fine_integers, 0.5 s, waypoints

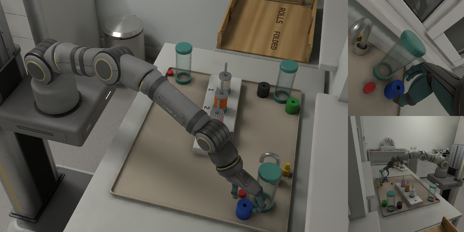R 690 -202 63, 0 0 -100, 94 -33 0, 46, tips 13 10 104, 20 69 105, 5 69 105. Base. Camera 687 -839 969, -20 68 -70, 96 28 0
68951,-20153,6340,25650,18121,-62,4646,1259,1001,10441,2005,6911,10527,514,6903,10526,0,0,0

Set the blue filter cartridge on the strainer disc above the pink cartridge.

69143,-20097,3940,25599,18269,22,3093,1265,1524,10447,2004,5965,10530,510,5950,10528,-2,2,1
